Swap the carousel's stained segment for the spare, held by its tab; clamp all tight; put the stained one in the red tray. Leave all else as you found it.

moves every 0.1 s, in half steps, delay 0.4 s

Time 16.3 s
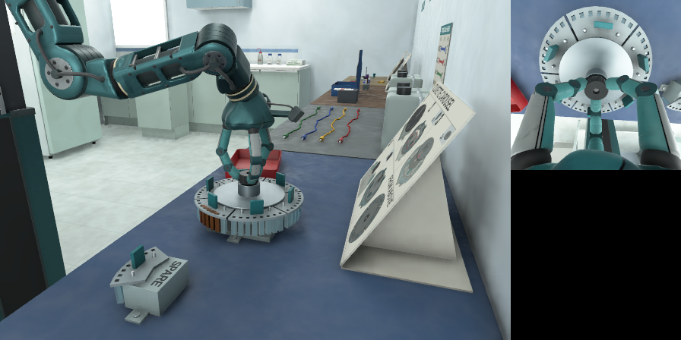C519 R497559424500600499445499416031t500476652i522513650m481511651e424509423

R501500502503512501500t500498500i502501500m499501499
R500500500502564499500t500497500i502501500m499501499
R498500501500596500500t500495500i505503501m493504499
R498498501500606500500t500495500m492505500
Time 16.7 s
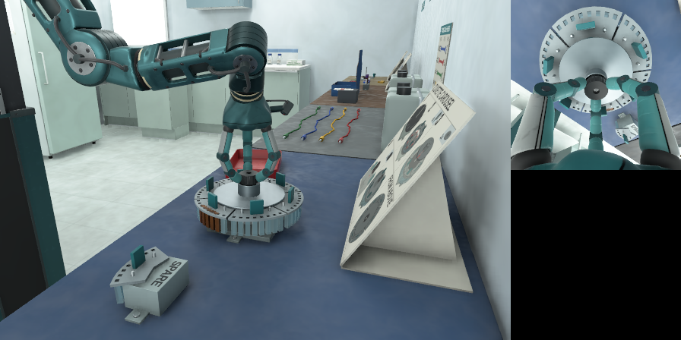C519 R497559424500600499510499401035t500474652i523513650m479512652e434504421

R499498503500606500500t500504501i500500502m498501501
R498500501499606498500t500504501i499499502m498501501
R498502501499606498500m499501500
R498500501499606498500t500506500i497498501m498501500
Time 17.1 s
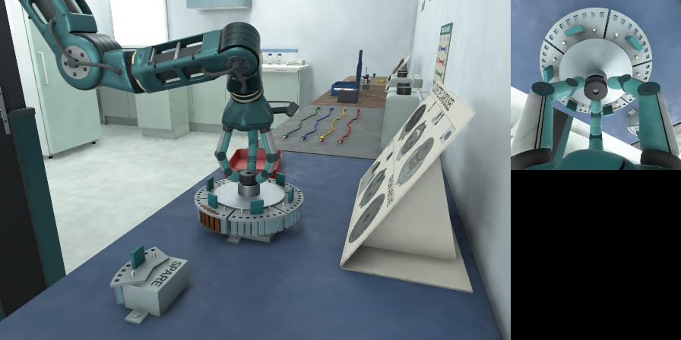C519 R497559424500600500464500407043t500470652i526515650m475514651e425509423

R501500502500582500500t500501499i496498500
R501500502500542500500t500501499i495497500
Rt500500499i495497500
R499500498499502498500i498499500
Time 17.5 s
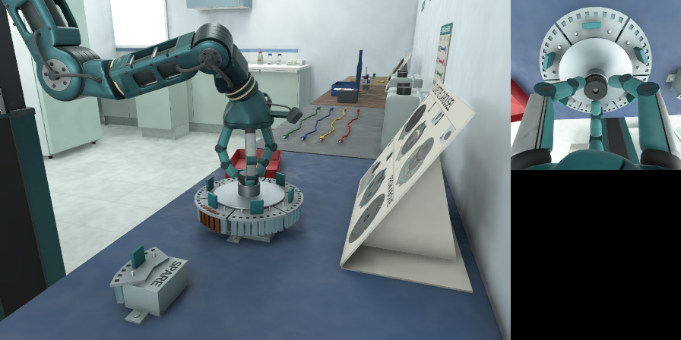C519 R497559424500600500409500458044t500473653i527515653m472516652e416513427

Rt500511496i488493494m513493496
R498500501500500500500t500518492i479488488m522487490
R499500503501478502500t500515494i484491491m516491493
R499500503501442502500t500516493i482489490m513492494
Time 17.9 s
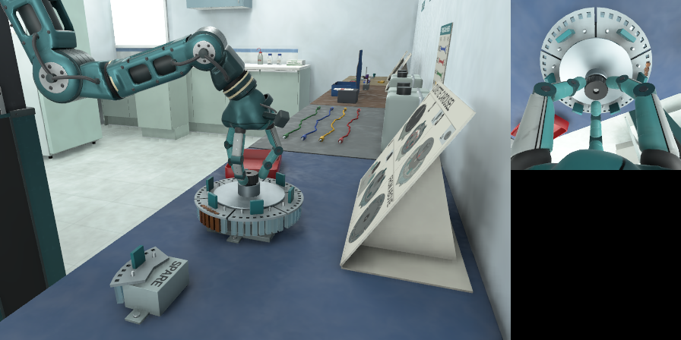C519 R497559424500600500401500485041t500473652i523513653m471517652e415513428

R498498501500412500500t500519492i478487488m516491492
R498498501500394500500t500522490i475485485m519489490
R499500503501388502500t500524488i472483482m523487487
R498498504501386502500t500527486i469481479m526485484
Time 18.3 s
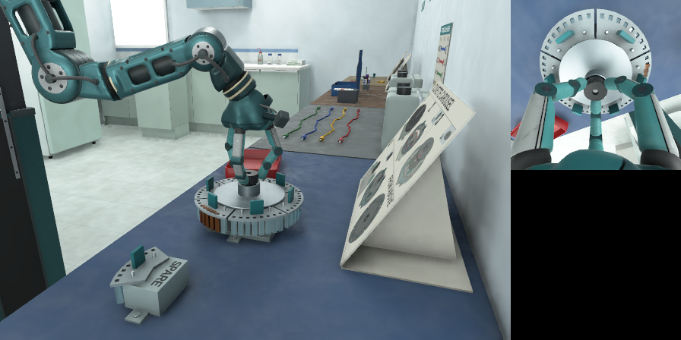C519 R497559424500600500403500475032t500476652i521512652m479512650e416513427

R498498504501386502500t500514494i483490491m514492493
R499498503501388502500t500499500i499500500m499500500
R498498504503412501500i501500500
Rt500498500i501501500m499501500
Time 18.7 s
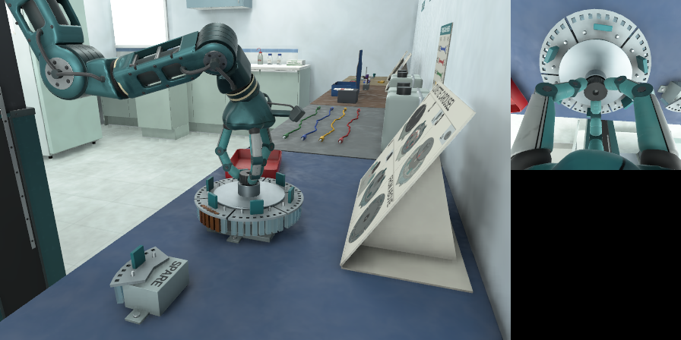C519 R497559424500600499446499416031t500476651i520512651m479512650e425509423

R498500501500516500500t500498500i501501500m499501500
R500500500498566501500t500497500i501500499m498501500
R500500500498596501500t500494501i505503500m494503501
R497500499500608500500t500494501i506504500
